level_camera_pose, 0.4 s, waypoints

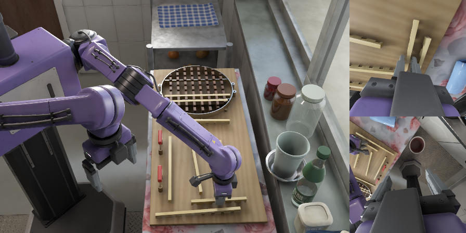R -146 683 475, 0 100 0, -69 0 -73, 94. L 136 1034 608, 0 100 0, 5 0 -100, 19. Base. Camera 1074, -1 73 69, 100 1 0
R463671369500600500431500427094 L534758402500600500505500400019 B500500500

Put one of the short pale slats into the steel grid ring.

L534759402500600500505500400000
